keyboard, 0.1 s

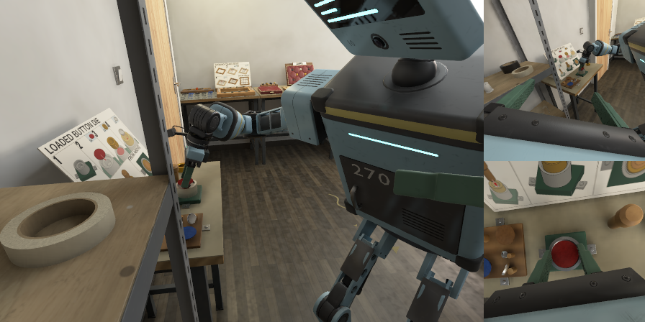R -200 383 745, -39 92 -8, -20 0 98, 49. L 174 135 228, -74 17 66, 65 42 63, 110. Base. Camera 449, -2 40 92, 100 5 0

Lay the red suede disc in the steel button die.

R> a1 x4
